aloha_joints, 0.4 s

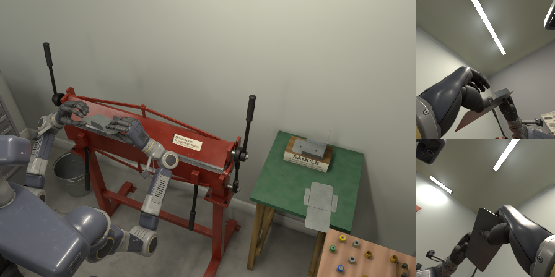R joints 10 38 -11 83 135 -74 -70, 460 -27 1069, -6 100 5, -8 -5 100, 0, tips 18 43 123, 20 54 126, 4 48 125, -12 43 120, -26 49 109. L joints 16 36 -4 87 129 -77 -52, 462 97 1068, -4 -100 0, -9 0 -100, 20, tips 15 -29 124, 21 -65 125, 4 -64 125, -13 -65 122, -28 -67 109. Torso joints 407. Base. Camera -290 -723 1945, 66 28 -69, 39 -92 0
[0.287, 0.637, -0.078, 1.511, 2.259, -1.352, -0.904, 0.21, 0.015, -0.029, 0.124, 0.021, -0.065, 0.125, 0.004, -0.064, 0.125, -0.013, -0.065, 0.122, -0.028, -0.067, 0.109, 0.168, 0.666, -0.191, 1.451, 2.354, -1.297, -1.217, 0.00, 0.018, 0.043, 0.123, 0.020, 0.054, 0.126, 0.004, 0.048, 0.125, -0.012, 0.043, 0.120, -0.026, 0.049, 0.109, 0.407, 0.000, 0.000, 0.000]

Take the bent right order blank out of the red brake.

[0.284, 0.635, -0.079, 1.514, 2.258, -1.347, -0.904, 0.21, 0.015, -0.028, 0.124, 0.021, -0.065, 0.125, 0.004, -0.064, 0.125, -0.012, -0.064, 0.122, -0.028, -0.067, 0.109, 0.166, 0.665, -0.191, 1.451, 2.357, -1.297, -1.220, 0.00, 0.010, 0.068, 0.110, 0.019, 0.032, 0.115, 0.004, 0.044, 0.123, -0.012, 0.043, 0.120, -0.026, 0.048, 0.109, 0.408, 0.000, 0.000, 0.000]
